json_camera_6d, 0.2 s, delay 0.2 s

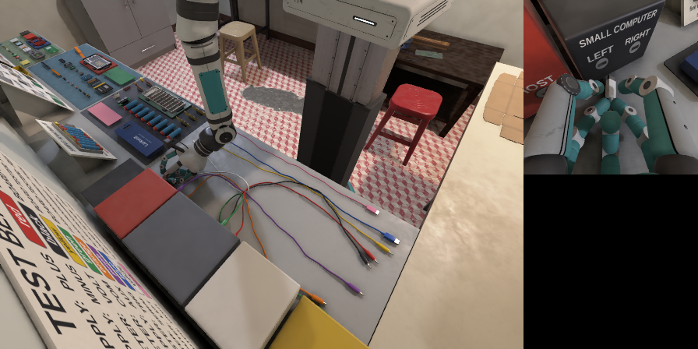R -304 9 821, -74 58 34, 28 -19 94, 23, tips 0 -29 146, 28 -9 147, 5 6 146, 12 -17 93, -8 -3 146. Base. Camera 669, -3 -60 -80
{"arm": {"position": [-0.304, 0.009, 0.821], "rotation": [-0.607, -0.794, 0.025, 0.281, -0.185, 0.942], "gripper": 0.023, "thumb": [0.000, -0.029, 0.146], "index": [0.028, -0.009, 0.147], "middle": [0.005, 0.006, 0.146], "ring": [0.012, -0.017, 0.093], "little": [-0.008, -0.003, 0.146]}, "base": [0.000, 0.000, 0.000]}

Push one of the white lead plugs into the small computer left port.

{"arm": {"position": [-0.299, -0.007, 0.819], "rotation": [-0.574, -0.818, 0.041, 0.317, -0.176, 0.932], "gripper": 0.021, "thumb": [0.000, -0.029, 0.146], "index": [0.028, -0.009, 0.147], "middle": [0.004, 0.004, 0.145], "ring": [0.012, -0.017, 0.093], "little": [-0.006, -0.002, 0.145]}, "base": [0.000, 0.000, 0.000]}
